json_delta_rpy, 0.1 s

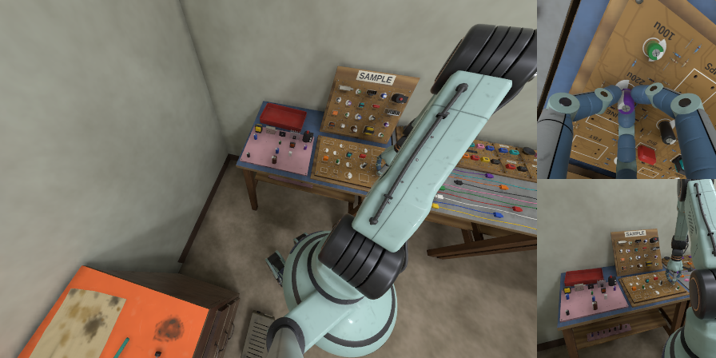R 122 -487 32, -2 -1 -100, 72 70 -2, 11, tips 0 -14 146, 12 7 145, -11 6 145. Base. Head -32 61. Camera 29 175 728, 41 -26 -87, -53 -85 0

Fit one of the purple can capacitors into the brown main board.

{"arm": {"position": {"x": 0.1, "y": -0.2, "z": -2.7}, "grip": 0.00}}
